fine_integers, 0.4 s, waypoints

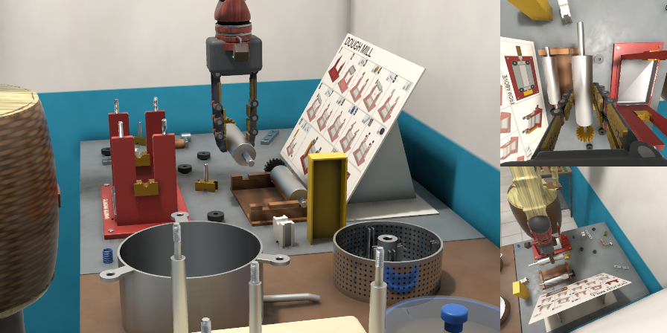R 519 -50 132, 0 0 -100, -100 9 0, 39. Camera 126 -1412 523, 28 91 -30, 95 -30 -1
51852,-5027,13167,-21201,23132,-41,3878

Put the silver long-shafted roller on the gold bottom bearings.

40256,-2644,24515,-21124,23248,5,2966
